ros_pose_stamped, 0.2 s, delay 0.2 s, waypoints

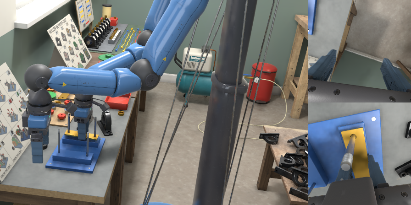R 434 34 45, -1 0 -100, -17 -99 0, 35. L 534 399 192, 0 0 -100, 0 100 0, 94. Base. Camera 354 1441 832, -12 -90 -41, -99 9 9
right_pose: {position: {x: 0.4337, y: 0.0338, z: 0.0450}, orientation: {x: -0.996, y: 0.085, z: 0.006, w: 0.001}}
right_gripper: {position: 0.0354}
left_pose: {position: {x: 0.5338, y: 0.3987, z: 0.1918}, orientation: {x: 0.000, y: -1.000, z: 0.000, w: 0.001}}
left_gripper: {position: 0.0940}
base: {forward: 0.0000, left: 0.0000, turn_left: 0.000}

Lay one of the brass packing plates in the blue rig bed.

right_pose: {position: {x: 0.4326, y: 0.0339, z: 0.0410}, orientation: {x: -0.996, y: 0.085, z: -0.001, w: 0.000}}
right_gripper: {position: 0.0465}
left_pose: {position: {x: 0.5310, y: 0.3978, z: 0.1936}, orientation: {x: 0.000, y: -1.000, z: 0.000, w: 0.000}}
base: {forward: -0.0002, left: -0.0002, turn_left: -0.001}
